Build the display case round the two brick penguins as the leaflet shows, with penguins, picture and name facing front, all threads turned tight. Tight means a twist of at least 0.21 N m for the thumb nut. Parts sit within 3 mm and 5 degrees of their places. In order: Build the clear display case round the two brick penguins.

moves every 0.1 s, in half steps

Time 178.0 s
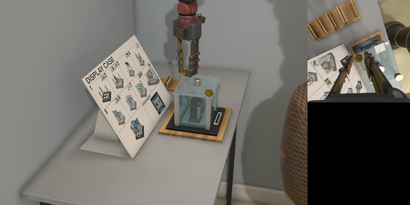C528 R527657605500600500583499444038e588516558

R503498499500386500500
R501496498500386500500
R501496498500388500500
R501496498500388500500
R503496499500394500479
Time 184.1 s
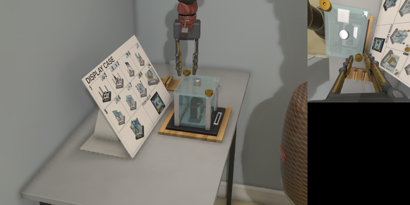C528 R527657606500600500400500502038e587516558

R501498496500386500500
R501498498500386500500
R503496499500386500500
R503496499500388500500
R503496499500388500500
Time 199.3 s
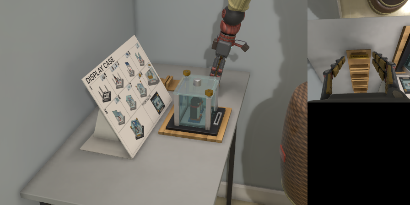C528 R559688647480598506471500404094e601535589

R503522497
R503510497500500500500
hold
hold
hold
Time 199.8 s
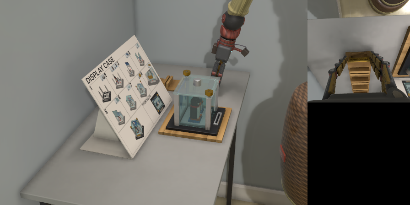C528 R559691647480598506471500404073e601537590

hold
hold
R501496498500500500492
hold
hold
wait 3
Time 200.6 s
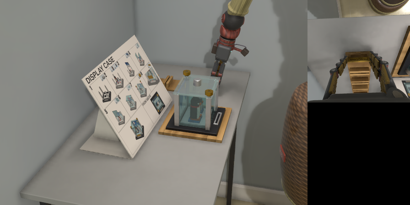C528 R559691647481598506471500404073e601537590

R503476499
R504452495
R509426482
R518420462
R532440435
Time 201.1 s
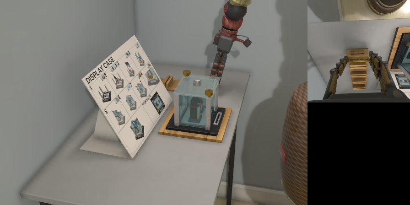C528 R561679644480598506470500404073e604527583

R542472411
R547496398
R543498396
R532498392
R516498389
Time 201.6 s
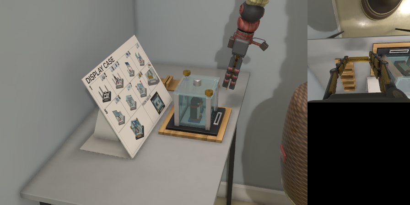C528 R571676619480598507470500405073e611518567

R498498387
R482498390498500499500
R472498393
R468498399
R469498415
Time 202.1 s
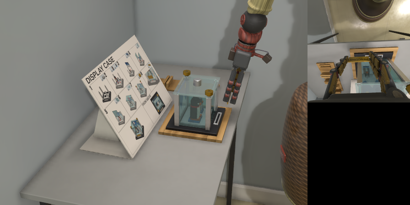C528 R566676590481598507470501405073e608513553

R468500434
R469506455
R468512472
R468514482
R474514489
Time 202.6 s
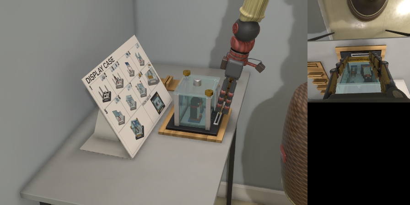C528 R558679579481598506470500405073e602514549

R486512493
R495512496
R501510498
R503512499
hold
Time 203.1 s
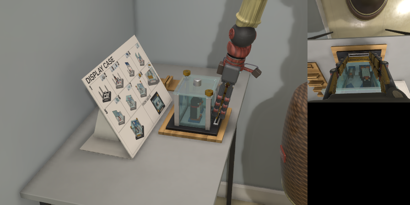C528 R555683578481598506470500405073e600518549

hold
hold
hold
R503498499
R501502498
R501506498
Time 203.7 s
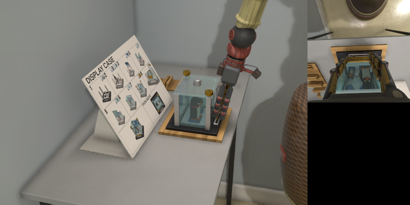C528 R555684578481598506470500405073e600519550

R501508498
R503510499
R503508499
R503508499
R503508499
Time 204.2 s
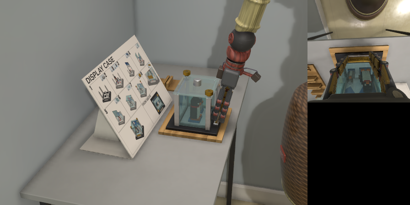C528 R555687578481598506470500405073e599522550

R503508499
R503508499
R503508499
hold
R503498499
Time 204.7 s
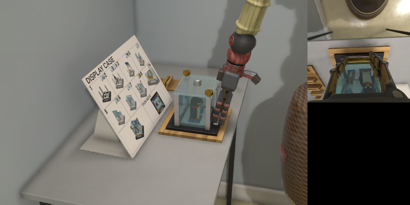C528 R555688578480598506470500404073e600524549

hold
hold
hold
hold
hold
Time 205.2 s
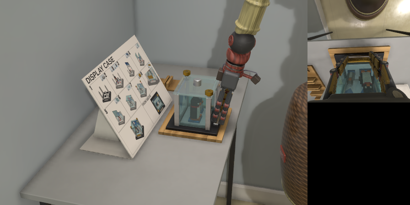C528 R555688578481598506470500404073e599524550

R503498499500500500511
hold
hold
hold
hold
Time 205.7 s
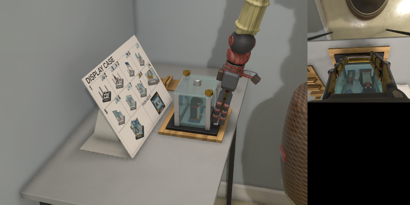C528 R555688578481598506470500404083e599524550

R501496498
R505486498
R510470495
R517446493
R522424493
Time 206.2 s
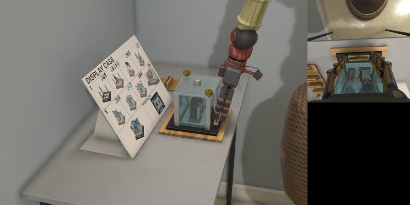C528 R557683577481598506470500404084e602518548

R522408493
R522400493
R521398495
R522398493
R519406494
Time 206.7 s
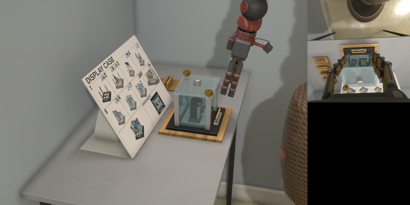C528 R562657576480598506470500404084e615498539

R519416494
R514432496
R510450497
R507472498
hold
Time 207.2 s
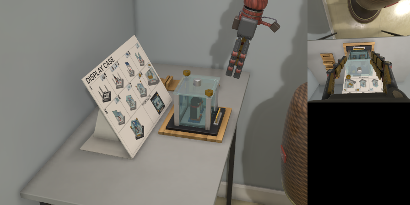C528 R565642575481598506470500405084e627492528

R502496501
hold
hold
hold
hold
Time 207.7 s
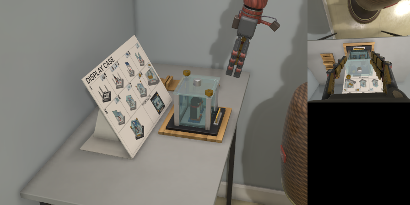C528 R565642575481598506470500404084e627492528

hold
hold
hold
hold
hold
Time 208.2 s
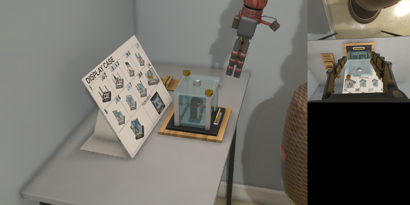C528 R565642575481598506470500405084e627492528

done
